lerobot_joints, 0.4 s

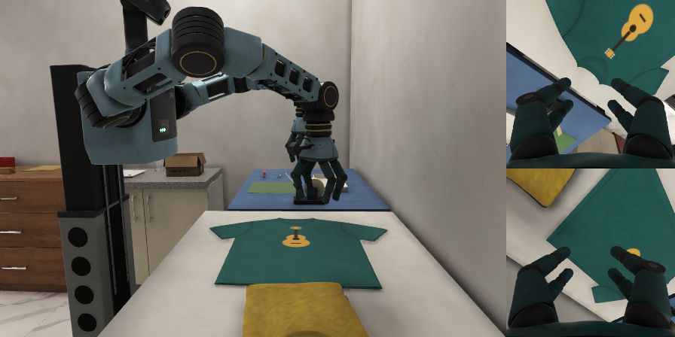R joints 115 28 -126 86 -65 70 88, 528 -151 969, 0 0 -100, -74 67 0, 54, tips 19 -35 131, 19 35 131, -19 35 131, -19 -35 131. L joints 117 43 -121 94 109 -78 84, 507 217 1002, -1 0 -100, -76 -65 0, 54, tips 19 36 131, 19 -35 131, -19 -35 131, -19 35 131. Torso joints 704. Base. Camera 476 -994 1173, -11 98 -17, 99 11 -3
{"right_j1.pos": 115.2, "right_j2.pos": 27.6, "right_j3.pos": -126.2, "right_j4.pos": 85.7, "right_j5.pos": -64.6, "right_j6.pos": 69.7, "right_j7.pos": 88.2, "right_grip.pos": 49, "right_thumb_x.pos": 18.6, "right_thumb_y.pos": -35.3, "right_thumb_z.pos": 130.8, "right_index_x.pos": 18.6, "right_index_y.pos": 35.3, "right_index_z.pos": 131.0, "right_middle_x.pos": -18.6, "right_middle_y.pos": 34.8, "right_middle_z.pos": 131.0, "right_ring_x.pos": -18.6, "right_ring_y.pos": -35.3, "right_ring_z.pos": 131.0, "left_j1.pos": 117.1, "left_j2.pos": 42.7, "left_j3.pos": -120.6, "left_j4.pos": 94.0, "left_j5.pos": 109.2, "left_j6.pos": -78.2, "left_j7.pos": 84.2, "left_grip.pos": 49, "left_thumb_x.pos": 18.6, "left_thumb_y.pos": 35.7, "left_thumb_z.pos": 130.7, "left_index_x.pos": 18.6, "left_index_y.pos": -34.8, "left_index_z.pos": 130.9, "left_middle_x.pos": -18.6, "left_middle_y.pos": -34.8, "left_middle_z.pos": 130.9, "left_ring_x.pos": -18.6, "left_ring_y.pos": 34.7, "left_ring_z.pos": 130.9, "t1.pos": 704.1, "forward.pos": 0.0, "left.pos": 0.0, "turn_left.pos": 0.0}

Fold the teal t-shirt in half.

{"right_j1.pos": 109.3, "right_j2.pos": 28.6, "right_j3.pos": -125.7, "right_j4.pos": 79.9, "right_j5.pos": -67.3, "right_j6.pos": 68.5, "right_j7.pos": 68.2, "right_grip.pos": 49, "right_thumb_x.pos": 18.6, "right_thumb_y.pos": -35.5, "right_thumb_z.pos": 130.8, "right_index_x.pos": 18.6, "right_index_y.pos": 35.1, "right_index_z.pos": 131.0, "right_middle_x.pos": -18.6, "right_middle_y.pos": 35.1, "right_middle_z.pos": 131.0, "right_ring_x.pos": -18.6, "right_ring_y.pos": -35.1, "right_ring_z.pos": 131.0, "left_j1.pos": 108.5, "left_j2.pos": 37.0, "left_j3.pos": -119.3, "left_j4.pos": 84.7, "left_j5.pos": 106.8, "left_j6.pos": -74.4, "left_j7.pos": 66.1, "left_grip.pos": 49, "left_thumb_x.pos": 18.6, "left_thumb_y.pos": 36.0, "left_thumb_z.pos": 130.8, "left_index_x.pos": 18.6, "left_index_y.pos": -35.3, "left_index_z.pos": 130.9, "left_middle_x.pos": -18.6, "left_middle_y.pos": -35.3, "left_middle_z.pos": 131.0, "left_ring_x.pos": -18.6, "left_ring_y.pos": 35.1, "left_ring_z.pos": 130.9, "t1.pos": 704.1, "forward.pos": 0.0, "left.pos": -0.1, "turn_left.pos": 0.0}
